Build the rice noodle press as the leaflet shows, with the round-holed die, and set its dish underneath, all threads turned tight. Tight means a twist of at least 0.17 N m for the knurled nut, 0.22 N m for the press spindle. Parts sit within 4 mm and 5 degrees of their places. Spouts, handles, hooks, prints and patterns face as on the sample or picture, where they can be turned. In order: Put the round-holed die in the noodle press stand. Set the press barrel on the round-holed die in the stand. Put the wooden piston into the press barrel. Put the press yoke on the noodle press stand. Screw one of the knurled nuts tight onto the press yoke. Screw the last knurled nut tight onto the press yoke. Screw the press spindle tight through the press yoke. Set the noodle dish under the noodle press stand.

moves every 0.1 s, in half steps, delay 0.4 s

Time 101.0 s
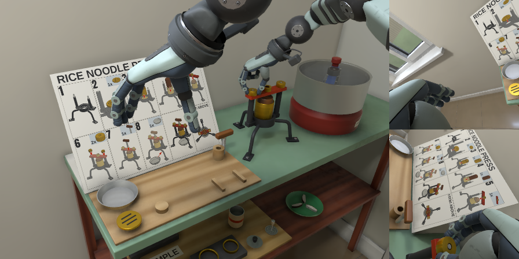C531 R545598472499600499403500524019t513524604i520555605m505556604r492534550e579523412 L489555351500600500595500469081t513510603i518411604m503411605r489410602e543495282

R499496497500502500500t501516495i498493498m500494498
R499496497500520500500t502522492i498490497m500492497r500501499
R501498498500542500500t503527489i498488496m499489496
R501498498502556501500t504533485i498484495m499486494
R501496498502560501500t505536482i498482493m499484493r500501499
R501496498500560500500
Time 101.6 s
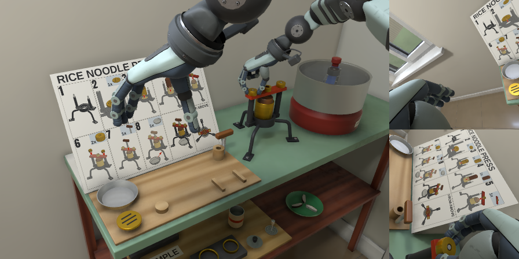C531 R545599472500600499403500525021t512522604i520555605m505556604r492535548e578522411 L489555351500600500595500469081t513510603i518411604m503411605r489410602e543495282

R500498500500560500500t505533484i497484494m500486494
R501498498500560500500t505530487i496486495m500487495
R501498498500558500500t505527489i497488496m500489496
R502498501500560500500t505523492i498490497m500491497
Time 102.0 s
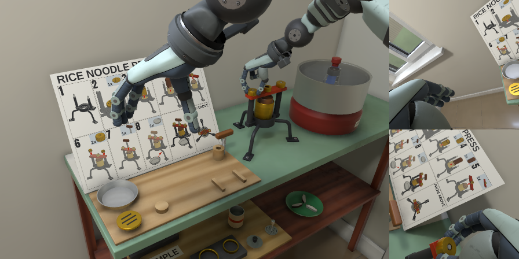C531 R545599472499600499420500561019t512524604i521554605m505556604r492536547e569516401 L489555351500600500595500469081t513510603i518411604m503411605r489410602e543495282

R502498501501560498500t504521493i498491497m500492497e465512459
R503498499501560498500t504519494m500493497
R503498499500560500500t504518495i498492498m500494498
R503498499500558500500t504519494m500493497
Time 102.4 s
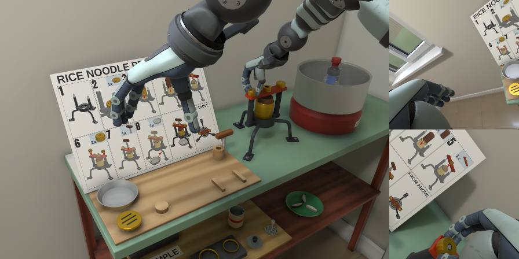C531 R544599472499600499453501588019t512523604i520555605m505556605r492536547e562514391 L489555351500600500595500469081t513510603i518411604m503411605r489410602e543495282

R504498499500558500500t505523492i498490497m500491497
R504498499502560501500t505525491i498489496
R504498499500560500500t506526490i498488496m499490496
R504498499500560500500m499489496
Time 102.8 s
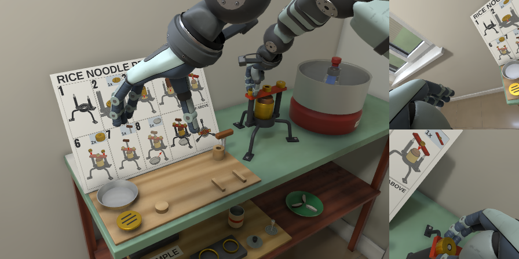C531 R544599472500600499494501600020t512522604i520555605m505556605r492536547e557516385 L488555351500600500595500469081t513510603i518411604m503411605r489410602e543495282

R505498497500560500500t509526490
R507498498500560500500
R507498498500560500500t512524491
R508498496498560499500t513523492i498491497m499490496
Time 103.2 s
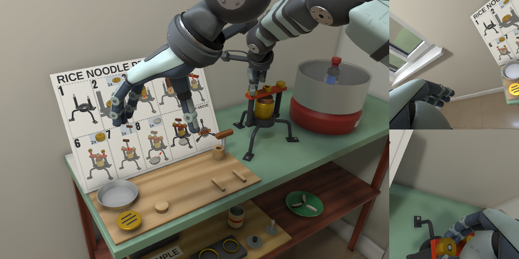C531 R544599473500600499536501593019t509523604i520554605m506556605r492536547e555520385 L488555351500600500595500469081t513510603i518411604m503411605r489410602e543495282

R508498496498560499500t514521493i498492497m499491496
R508498496498542499500t514520494
R504498499500518500500t515519494i498492498m500494498
Ri498491497
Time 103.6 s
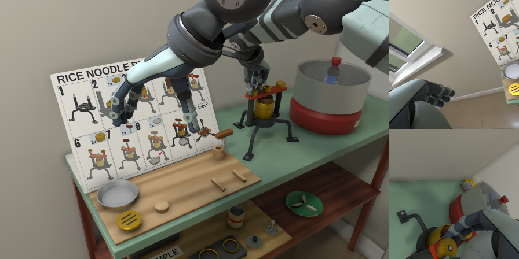C531 R544599473500600499571501571019t507523604i520553605m506556605r492536547e555525390 L489555351500600500595500469081t513510603i518411604m503411605r489410602e543495282

hold
Rt512516496i498492498m500496499
Rt505507499i499497499m500498499
Rt500499500i500501500m499500500
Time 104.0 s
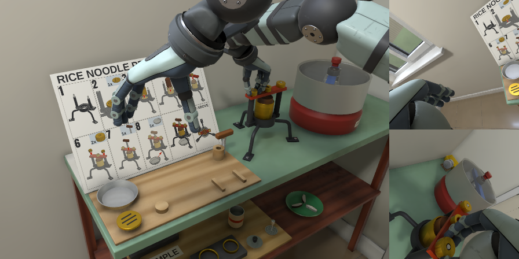C531 R545599473500600499586500552019t508523604i520555605m505554604r492536547e556529394 L489555351500600500595500469081t513510603i518411604m503411605r489410602e543495282

Rm500501500
R503498499500500500500t501500500i500501500
Rt502500500i500501500m500502500
R501498498t502499500i500503500m500503500
Rt504494500i500506500m500507500r500499502
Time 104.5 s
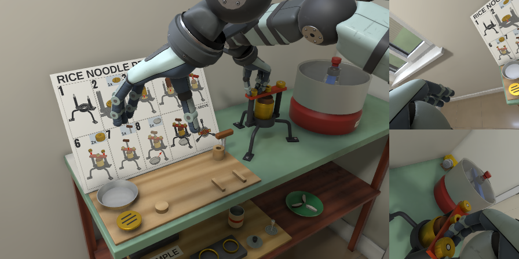C531 R545599473500600499586500551021t506521604i520556605m505555604r492536547e556529394 L489555351500600500595500469081t513510603i518411604m503411605r489410602e543495282

Rt506492500i500508501m500508501r500498505
Rt506493500i500506500r500498506
Rt503497500r500498505
Rt501500500r500499504
R501496496500498500500r500500503
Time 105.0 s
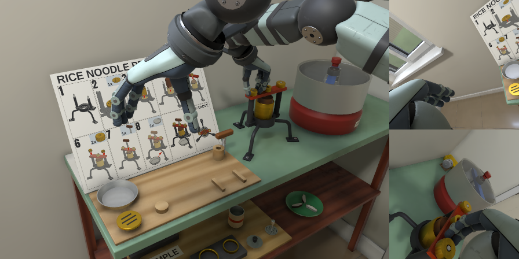C531 R545599473500600499586500551030t508517604i520560605m505560604r492536547e556529394 L489555351500600500595500469081t513510603i518411604m503411605r489410602e543495282

R501498496500470500500t500501500
R501498496500434500500
R502496494502412501500e489460450
R503496497502406501500
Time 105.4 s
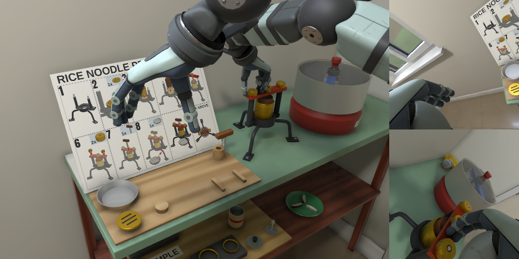C531 R545599473500600499586500551039t512513604i520564605m505564605r492533554e556529394 L489555351500600500595500469081t513510603i518411604m503411605r489410602e543495282

R501498498500408500500
R501498498499408502500
R501498498499406502500
R501496498502408501500e524486529
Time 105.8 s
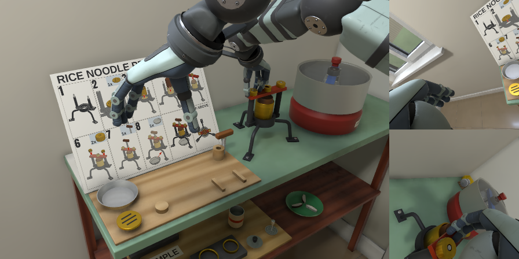C531 R545599472501600499552501585038t512514604i520564605m505564605r492534555e554521385 L489555351500600500595500469081t513510603i518411604m503411605r489410602e543495282

R501496498502408501500
R501496498502408501500
R501498498500406500500
R501498498500406500500
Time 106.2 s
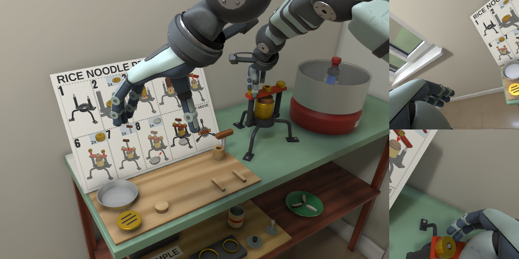C531 R545599472500600498487502599038t512514604i520564605m505564605r492534555e559515387 L489555351500600500595500469081t513510603i518411604m503411605r489410602e543495282

R499498497499406502500
R499498497499410502500t500501500m500499500
R501498496500436500500t500502500i499500500
Rt501514498i499494499m500493498r500500499
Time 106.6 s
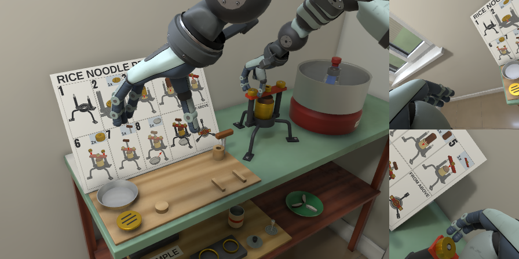C531 R544599472500600499429500570038t512514604i520564605m505564605r492534555e569516401 L489555351500600500595500469081t513510603i518411604m503411605r489410602e543495282

Rt500502500i500498500m500498500r500500501
R501496492t501508499i500496500m500496499r500499500
Rt500497501i500501501m500502501r500500501
Rm500500501
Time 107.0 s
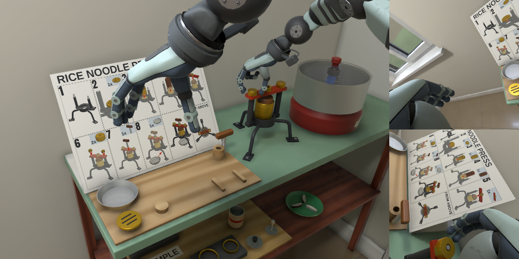C531 R544599473500600499403500524037t513515604i520564605m505564605r492534555e579522412 L489555351500600500595500469081t513510603i518411604m503411605r489410602e543495281

Ri500498501m500497501
Ri500495500
Ri500494500m500495500
Rt500503499i500498499m500499499
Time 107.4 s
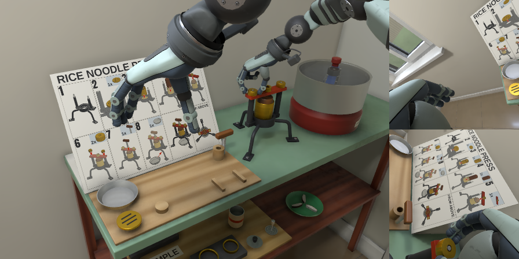C531 R544598472500600499403500524029t513519604i520561605m505560605r492534555e579522412 L489555351500600500595500469081t513510603i518411604m503411605r489410602e543495281

Rt501516496i499493498m500494497r500500498
Rt503530489i498487495m500487494
Rt505540481i498480493m499481491r500500497
Ri498481493
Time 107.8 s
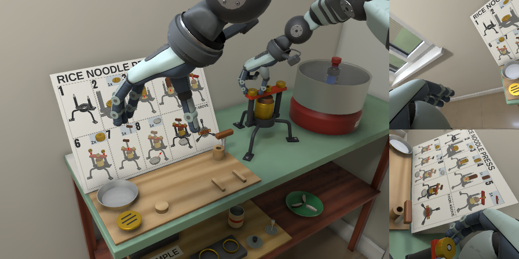C531 R544599472500600499403500524027t512517605i520557605m505557605r492534556e579522412 L489555351500600500595500469081t513510603i518411604m503411605r489410602e543495281

Rm500481491r500500498
Rt504536481m502483492r500500498
Rt503534483i496483493m501483492r500500498
R500498494500498500500t501531487i497486495m497486494r500500498
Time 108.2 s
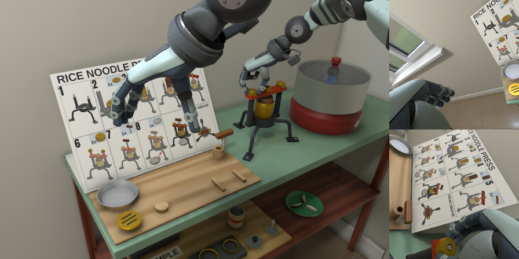C531 R544599472500600499403500524019t513523604i520554604m504555604r492534553e579522412 L489555351500600500595500469081t513510603i518411604m503411605r489410602e543495281

Rt500525490i497489496m498489495r500500498
Rt500520493i499491497m499491496r500500498
R501498498t499517494i499493498m499492497r500500498
Rt499516495r500501498
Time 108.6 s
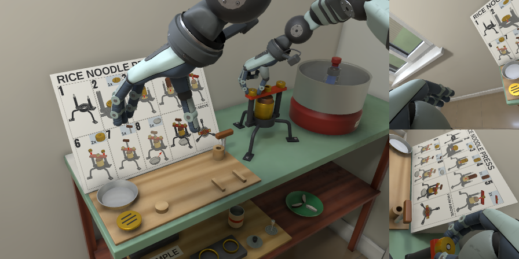C531 R544598472500600499403500524019t514523604i520554605m506555604r492534551e579522412 L489555351500600500595500469081t513510603i518411604m503411605r489410602e543495282

R501498498500502500500t500520494i498491498m500491497
R501498498500518500500t501526490i498488496m500488495
R501498498500540500500t501528489i498487496m500487495r500501499e463482465
R501498498502554501500i498488496m499488495
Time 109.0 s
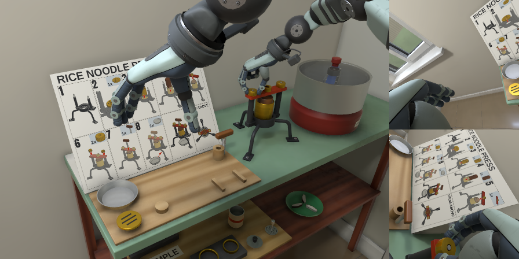C531 R544599472500600499403500524020t514522604i520555605m505555604r492534548e579522412 L489555351500600500595500469081t513510603i518411604m503411605r489410602e543495281

R501498498502558501500t503526490i498489496
R503498499500560500500
R504498501500560500500t508524491i498492497m500489495
R506498502500558500500t511522493i498494498m500489496
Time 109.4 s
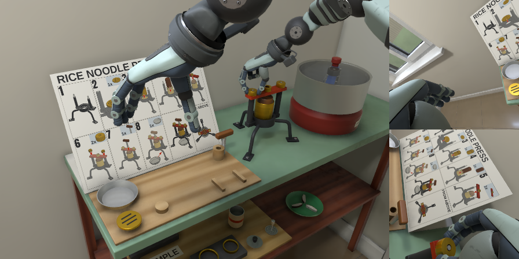C531 R544599472499600499411500546019t510522604i520553605m505555605r492536547e573519406 L489555351500600500595500469081t513510603i518411604m503411605r489410602e543495281

R506496502500558500500t513521494
R506498502501560498500t515520494i498495498m499489496
R503498497501560498500t515518495m499491496
R501498496500560500500t515515496i498493498m500494498e468514462
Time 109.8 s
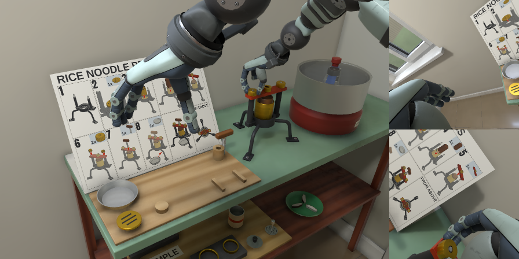C531 R544599472499600499437500578018t503523603i520552604m505556605r492536547e565515396 L489555351500600500595500469081t513510603i518411604m503411605r489410602e543495282

R496498494500558500500t513513497i498491498m500499500
R494496494500540500500t513512497i498490497m500501501
Rt512509497i499492497m500501500
Rt511506498i499494498m500501500
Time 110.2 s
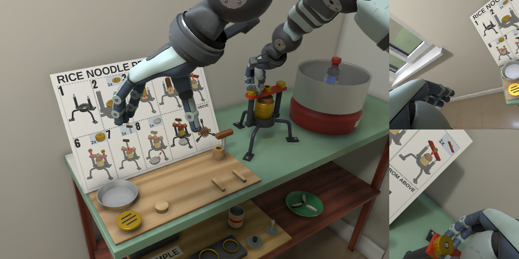C531 R546599473500600499475501597015t507526603i520556605m504550603r492536547e559515388 L489555351500600500595500469081t513510603i518411604m503411605r489410602e543495282

Rt510504499i499496499m501501500
Rt509506499i499495499m500501500
Rt504503500i500498500
Rt500501500i501500500m500499500
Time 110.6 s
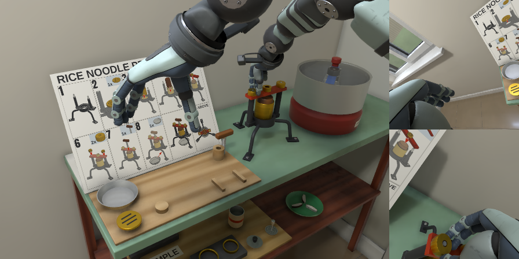C531 R547599473500600499493501600014t508526603i519555605m505550603r492536547e557516386 L489555351500600500595500469081t513510603i518411604m503411605r489410602e543495282

R491498495t500501500m499500500
Rt501501500i500500499m500501500
Rt502500500
Rt502499500i499502500m500502500
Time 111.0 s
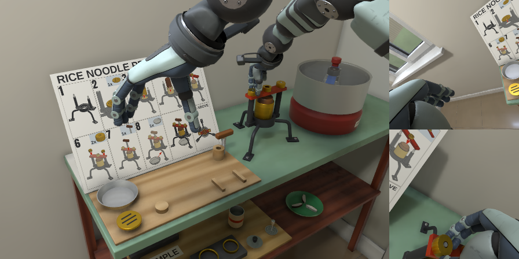C531 R546599473500600499493501600017t507524604i519556605m505551603r492536547e557516385 L489555351500600500595500469081t513510603i518411604m503411605r489410602e543495282

Rt503497499i500504500m500504499
Rt503497499i500505500
Ri500502500
Rt506498501i501500501m501504502r500498506
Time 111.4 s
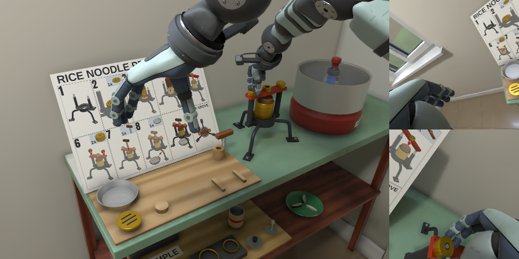C531 R545599473500600499493501600021t506522604i519557605m504553604r492536547e557516385 L489555351500600500595500469081t513510603i518411604m503411605r489410602e543495282

R503484499t505502501i501500500m501503502r500498509
R501466496t504516498i500493499m501496500r500499506
R495454490500494500500t504530490i498486496m500487495r500501500
R487454483500488500500t504532487i498484496m499484494r500500498
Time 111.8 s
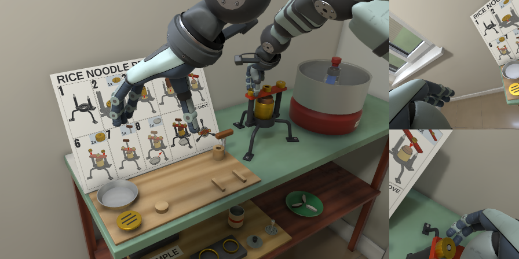C531 R544599473500600499492501600027t509519603i519561605m504557603r492535548e557516385 L489555351500600500595500469081t513510603i518411604m503411605r489410602e543495282

R471480472500480500500t499488503i501504501m500505502r500500502
R455514458500472500500
R447550451500462500500
R445572450500452500500i500504501r500500501
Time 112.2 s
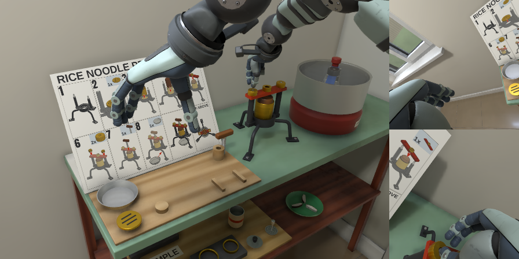C531 R543591471500600499488501599000t515542597i519550603m505548601r492534552e559512383 L489555351500600500595500469081t513510603i518411604m503411605r489410602e543495282

R452580455500454500500
R464578463500462500500e476550509
R475562473502476501500
R483544482501486503500
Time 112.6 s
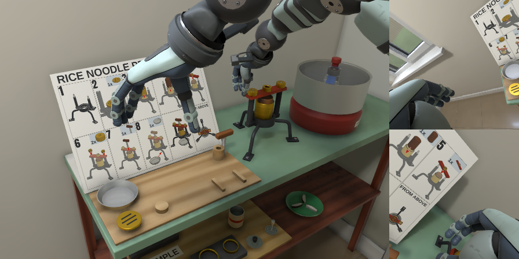C531 R532599463500600499462501593025t512521604i520559605m505558605r492534555e556515381 L489555351500600500595500469081t513510603i518411604m503411605r489410602e543495282

R492522491499494502500
R499506496
hold
hold
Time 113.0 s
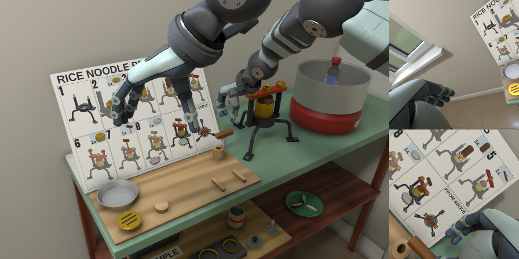C531 R526613457500600500444500583027t512520605i520559605m505559605r492534555e552523382 L489555351500600500595500469081t513510603i518411604m503411605r489410602e543495282

R503512499
R501528498
R501540498
R501540498t500503500i500498500m500499500
R503532499t500506500i500495500m500495500
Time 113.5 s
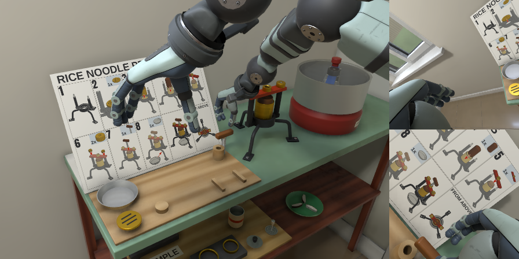C531 R525614457500600499444500583027t512520605i520559605m505559605r492534555e551525383 L489555351500600500595500469081t513510603i518411604m503411605r489410602e543495282

R503520499t500506500i500495500
Rt500505500i500495500m500495500
R501500496t500505500i500495500m500495500
Rt500505500i500495500m500495500
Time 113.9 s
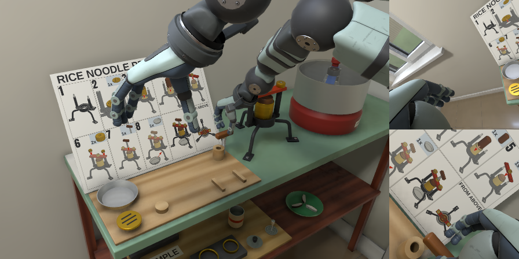C531 R525623457500600499444501583025t512521605i520559605m505558605r492534555e550530385 L489555351500600500595500469081t513510603i518411604m503411605r489410602e543495282

Rt500500499i500494500m500495500
Rt500506498i500497499m500498499
Rt501515495i499495498m500495497r500500498
Rt503523492i498493497m499493496
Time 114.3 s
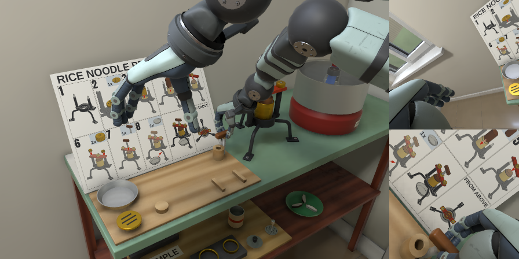C531 R525625457500600499444500583014t513526605i520553606m505553605r492534555e550531385 L489555351500600500595500469081t513510603i518411604m503411605r489410602e543495282

Rt503523491i498491496m499491495r500500497
Rt503521492i498489496m499490496
Rm500490495r500500498
Rr500500498
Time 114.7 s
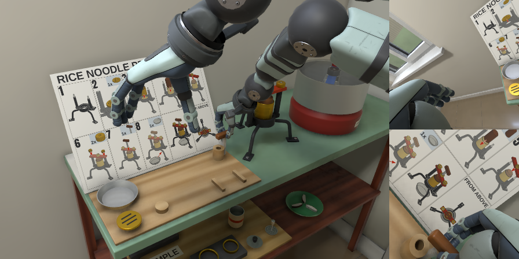C531 R525625457500600499444501583011t512527604i520551606m506551605r492534555e550531385 L489555351500600500595500469081t513510603i518411604m503411605r489410602e543495282

Rr500500498
R501494498
R503480499t502521492m499490496r500500498
R503458499
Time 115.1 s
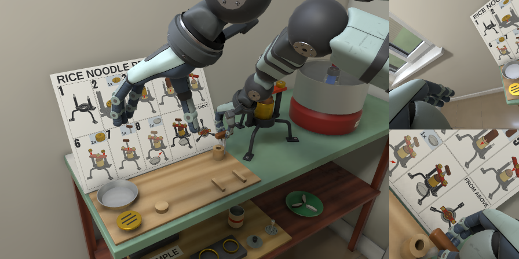C531 R525625457500600499444501583010t513528604i519551605m505551605r492534552e550531385 L489555351500600500595500469081t513510603i518411604m503411605r489410602e543495282

R511428499502498501500
R521406501r500501498
R539396504500496500500e527438490
R554400509500494500500
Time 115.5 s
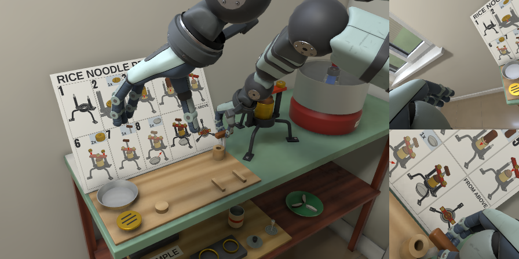C531 R525622458500600499444501583010t513528604i519551605m505551605r492534550e551528385 L489555351500600500595500469081t513510603i518411604m503411605r489410602e543495282

R569408514499494502500
R581418516499494502500r499501499
R590426521499494502500
R591432526500494500500
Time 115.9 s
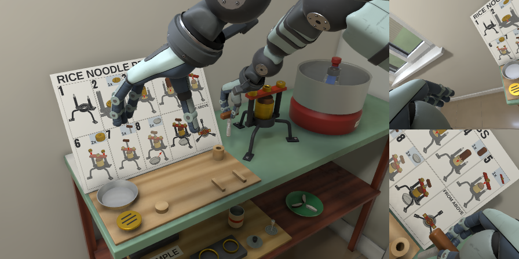C531 R531604458499600500442500581010t513528604i519551605m505551605r492535548e556515382 L489555351500600500595500469081t513510603i518411604m503411605r489410602e543495282

R579438535500494500500
R565444545500494500500
R536456558
R508468566499498502500
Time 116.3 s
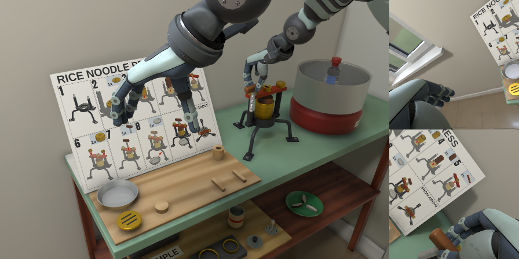C531 R547587462498600500438499579010t513528604i519551605m505551605r491536547e568504386 L489555351500600500595500469081t513510603i518411604m503411605r489410602e543495282

R490480556499498502500
R486490537
R488496517
hold
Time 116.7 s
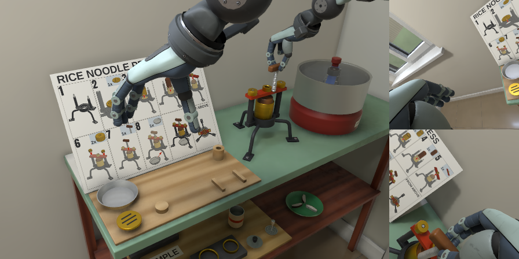C531 R559577472498600499436499577010t513528604i519551605m505551605r491536547e578502395 L489555351500600500595500469081t513510603i518411604m503411605r489410602e543495282

hold
hold
R503508497
R505518497499500502500
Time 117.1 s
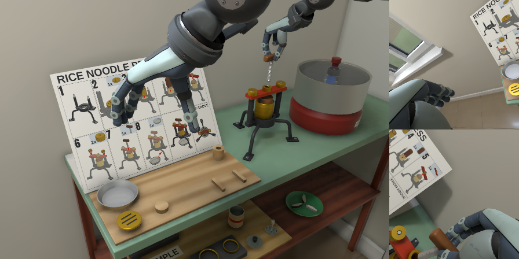C531 R556576480497600499435499576010t513528604i519551605m505551605r491536547e580504399 L489555351500600500595500469081t513510603i518411604m503411605r489410602e543495281

R503522497
R501518498
R501520496
R501522496e487518508
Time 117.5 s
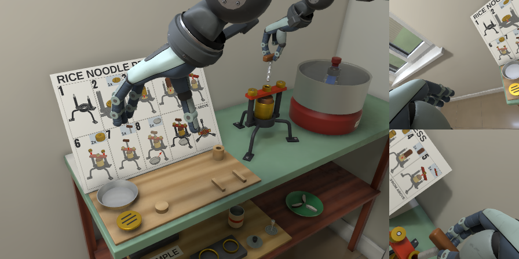C531 R556577480497600499435499576010t513528604i519551605m505551605r491536547e580505400 L489555351500600500595500469081t513510603i518411604m503411605r489410602e543495282

R501522496
R501516496
R501508496
Rt501520492i499489496
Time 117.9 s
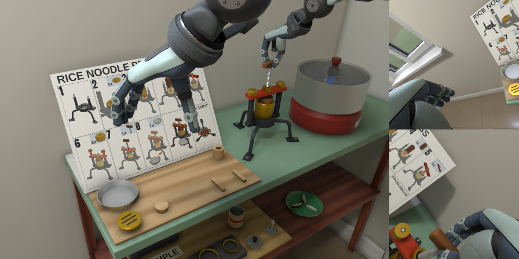C531 R557582480496600499435499576010t513528604i519551605m505551605r491536547e579507401 L489555351500600500595500469081t513510603i518411604m503411605r489410602e543495281

hold
hold
R503500497t500510497i499494498m500495498
R501498496t500501500i499500500m500499500
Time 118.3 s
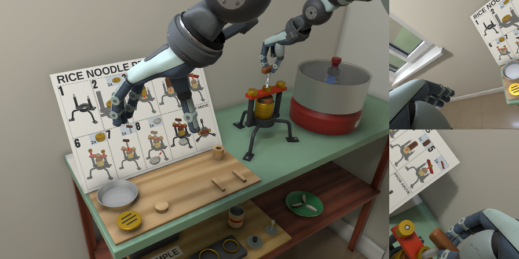C531 R556585480496600499435498576010t513528604i519552605m505551605r491536547e578508402 L489555351500600500595500469081t513510603i518411604m503411605r489410602e543495282

R490496491501500496500t500499500i499501500m500501500
R479496487503500492500t500501500m499500500
R465496491t501501500m500500499
R456498505t501502499
R460498525t502501499i500503500m500504500
